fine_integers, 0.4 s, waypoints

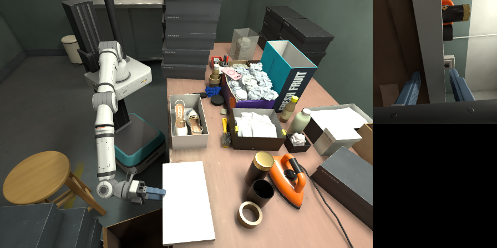R 807 -351 13, 84 55 0, 0 0 100, 46. Camera 1060 -531 742, -43 53 -73, 77 64 2
80673,-35060,1327,8743,16232,16197,4576

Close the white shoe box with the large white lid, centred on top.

80699,-35065,1309,8751,16225,16190,4011
